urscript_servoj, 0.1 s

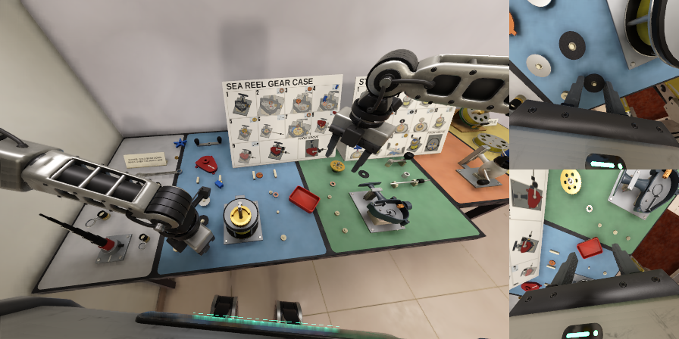R joints 100 47 -103 105 -85 83 -81, 439 -203 981, 0 0 -100, -68 -73 0, 64. L joints 80 48 -121 135 -124 69 -115, 249 166 822, 0 0 -100, -50 -87 0, 37. Torso joints 437. Base. Head 4 50. Camera 117 5 1306, 64 5 -77, 7 -100 0
servoj([1.7505, 0.8284, -1.8061, 1.8263, -1.4793, 1.4454, -1.4158]) # right
rq_move(106) # right
servoj([1.3886, 0.8387, -2.1062, 2.3535, -2.1605, 1.2106, -2.0027]) # left
rq_move(170) # left
set_torso([0.437])
set_base([0.000, 0.000, 0.0000])
set_head([0.0707, 0.8743])

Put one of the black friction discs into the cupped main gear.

servoj([1.4336, 0.8398, -2.0729, 2.3874, -2.0949, 1.2443, -2.0022]) # left
rq_move(193) # left
